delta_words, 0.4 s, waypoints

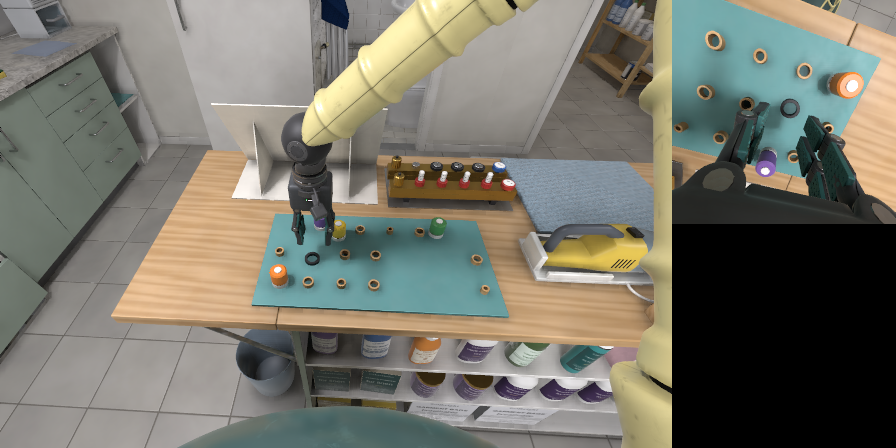R -47 524 487, 1 100 0, -100 1 4, 47. Base. Camera 622, 0 72 70, 100 0 0

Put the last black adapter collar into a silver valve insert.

R left 11 down 11 near 7 tipaway 0 B501500500
